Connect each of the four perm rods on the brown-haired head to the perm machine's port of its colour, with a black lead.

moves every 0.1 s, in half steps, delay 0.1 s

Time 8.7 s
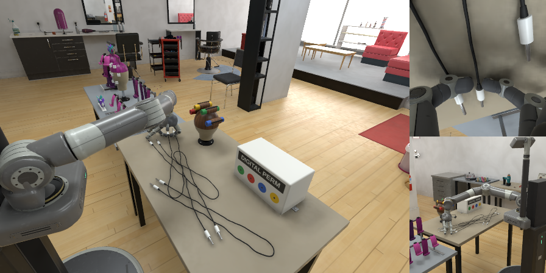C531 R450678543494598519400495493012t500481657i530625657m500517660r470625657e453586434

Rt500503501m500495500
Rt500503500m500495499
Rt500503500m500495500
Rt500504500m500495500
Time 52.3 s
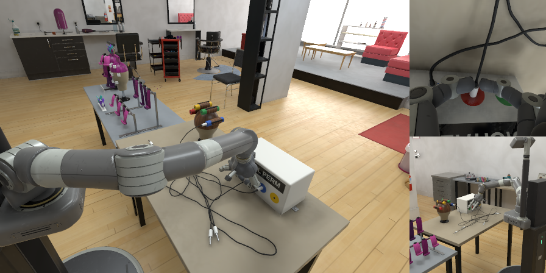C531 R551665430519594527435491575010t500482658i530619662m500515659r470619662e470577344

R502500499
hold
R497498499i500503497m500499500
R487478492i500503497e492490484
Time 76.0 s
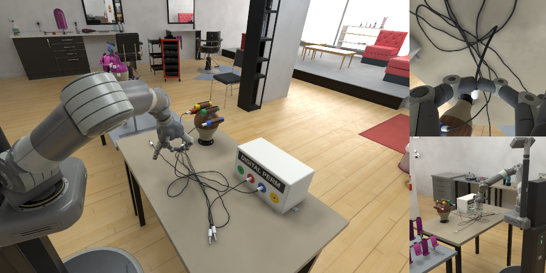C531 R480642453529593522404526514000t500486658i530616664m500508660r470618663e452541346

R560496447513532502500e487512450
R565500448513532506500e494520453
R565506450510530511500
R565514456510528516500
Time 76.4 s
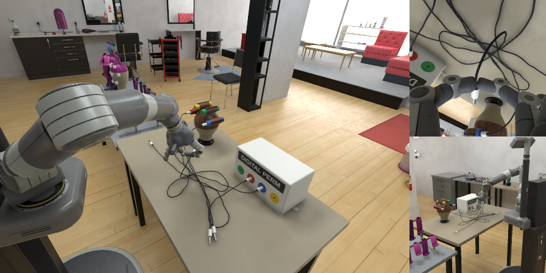C531 R494641441533591524411523539000t500486658i530617663m500508660r470617664e449543335

R567520462508528518500i500499501
R565532469507528521500i500498502r500503497
R565544480507528521500r500503498e536554500
R564558490507528519500i500497502e544564512
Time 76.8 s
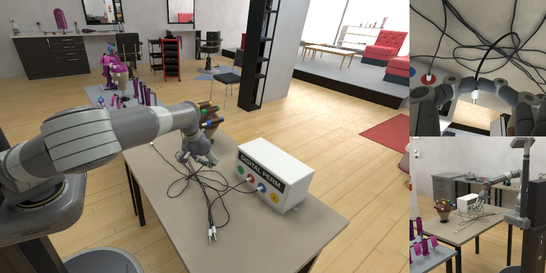C531 R508645433525594523419507559000t500486658i530617664m500508660r470616665e453551330

R564566501504528518500t500503498
R563564512505526513500i500499500
R560558521503524509500i500501499
R550542523502514506500i500502499
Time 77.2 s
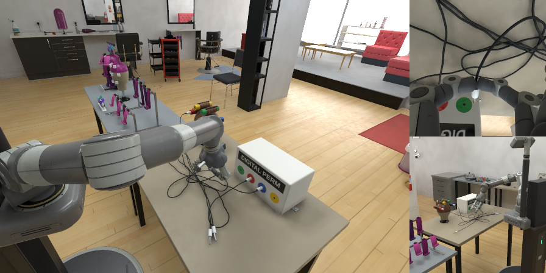C531 R522659433517596523433494574000t500486658i530613666m500508660r470617664e463564335

R539524522i500502499r500503498
R522508514501500497500
Ri500501499e502508499
hold
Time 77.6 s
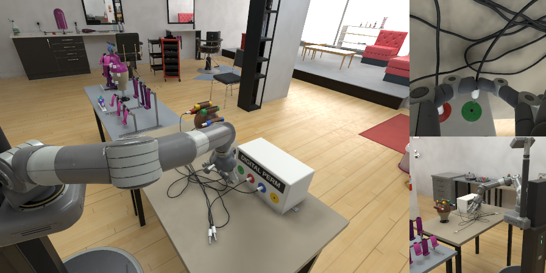C531 R531666437515596523439491578000t500486658i530616664m500508660r470619662e468571342

Ri500499500r500499500
R501500502501502497500i500499501r500498501
R508498506502506495500i500498501r500497502
R514496510506510492500i500499501r500496503
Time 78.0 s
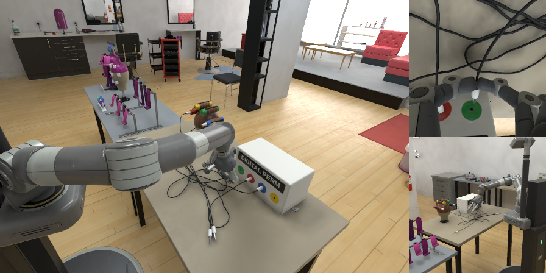C531 R531665437516596524439491579000t500486658i530615664m500508660r470618662e468571341

R514496510
R511498507501502497500
R511500507
R509500507
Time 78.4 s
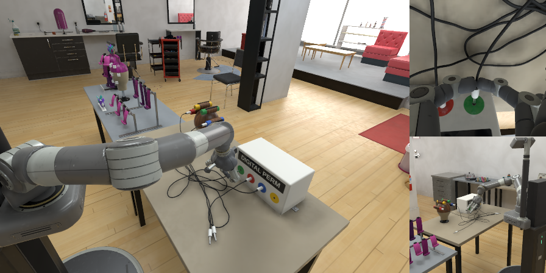C531 R534665439521595525442491581000t500486658i530615665m500508660r470615665e468571342

R508500506i500499501
R508500506
R510500505
R511500507
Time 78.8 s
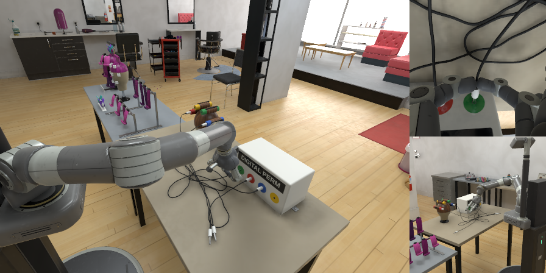C531 R536665440521594525442492581000t500486658i530614666m500508660r470614665e469572344

hold
hold
hold
R503498501
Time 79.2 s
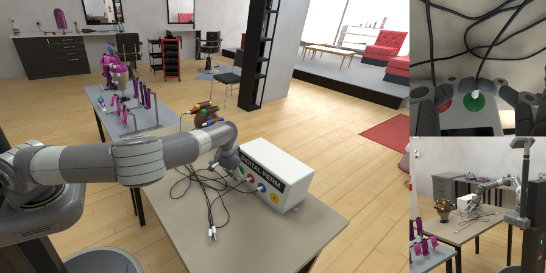C531 R537665441521594525442492581000t500486658i530614666m500508660r470614665e469572345

R506498504
R508500506
R510500505i500499501m500494497r500498501
R511500507t500504498i500498501m500493496r500497502
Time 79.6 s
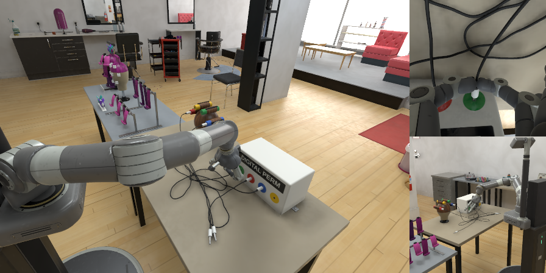C531 R538665442521594525442492581000t500486658i530614666m500508660r470614665e470572346

R509500507m500492496
R509498507t500505498
R511498507m500491495
R511498509t500506497m500490495
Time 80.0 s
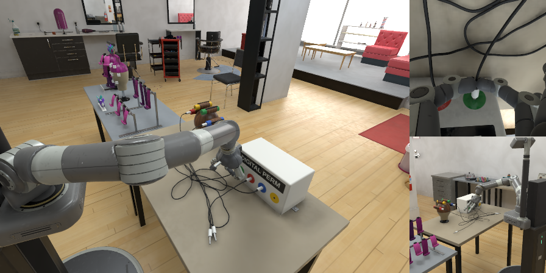C531 R539665443521595525442491581000t500486658i530611667m500508660r470612667e470573348

R511498509m500490494e504508505
R511500507t500507496m500489493e503508503
Rt500508496i500499501m500488493e504506505
R506498504
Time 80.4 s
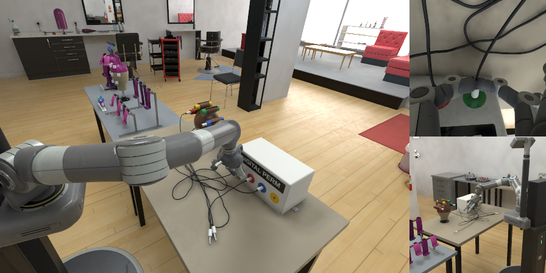C531 R541665443521595525442491581000t500486658i530611667m500508660r470611667e471574349

Rm500487492r500499501
Rt500509495i500498501m500486492r500498501
R508498506
R511498509t500510495i500498501m500485491r500498502
R514498510
